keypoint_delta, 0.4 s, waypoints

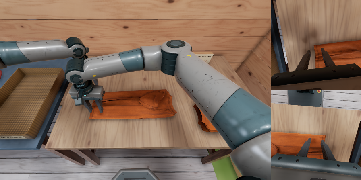R -198 557 321, 1 100 -1, -100 1 6, 44. L -248 557 467, 0 100 0, 99 0 13, 47. Base. Camera 1439, 0 78 63, 100 0 0

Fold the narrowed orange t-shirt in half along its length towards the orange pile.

R459512497499500508498499496 L500510497501500493500500505 B500500500
